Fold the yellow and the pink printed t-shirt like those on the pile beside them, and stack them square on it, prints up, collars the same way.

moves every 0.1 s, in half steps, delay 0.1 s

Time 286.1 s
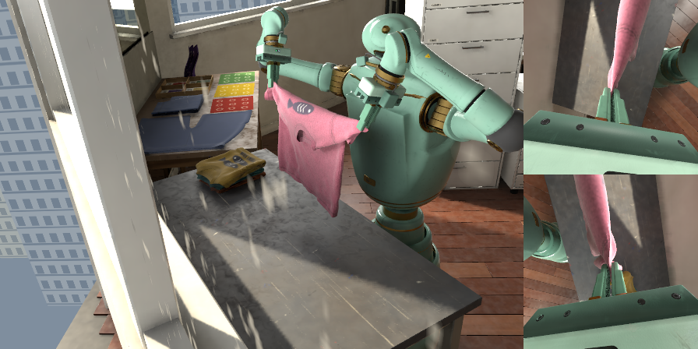C528 R503619615489591461416471454005e503615691 L558617513462591512584529546003e629607472

R521556512510502500500 L522556511495496494500
R521556512510502500500 L524554512496498492500
R521556512510502500500 L522556511494498491500
R517554510509502501500 L517556510496498492500
R502550501 L503552502
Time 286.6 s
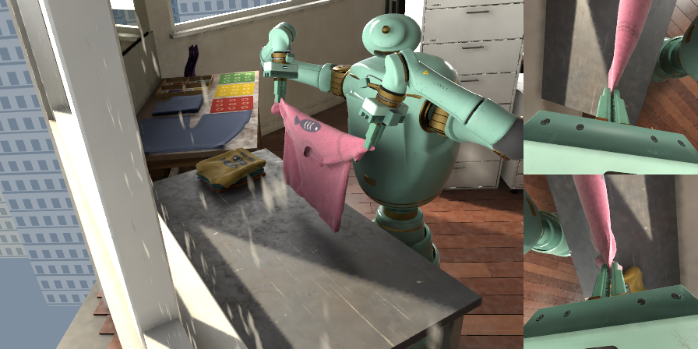C528 R508634618488594469415474454005e504619695 L563633516468594507585526546003e632611471

R486548492503502500500 L486546492498500499500
R476546488 L476544485
R473544486 L473544486
R467542484 L470544484
R462540481502500501500 L465542480497498500500
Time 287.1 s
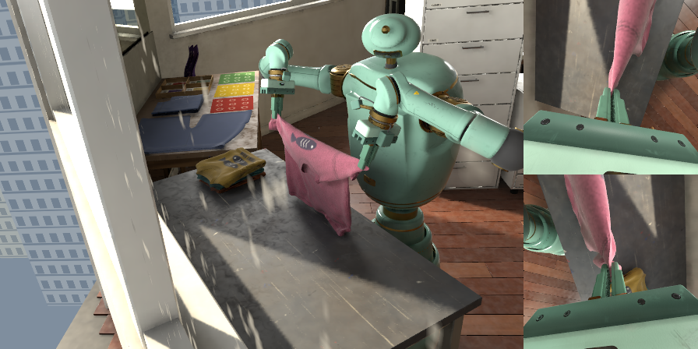C528 R504648615488595472415476454005e504627695 L558646513470595506585524546003e631617470

R457540477503500502500 L459540478496498499500
R459540475 L457540477
R457540477502502504500 L457542477496500499500
R459540478502502504500e490534473 L459540478496498499500
R459540478503502502500e491536471 L460540477496498499500
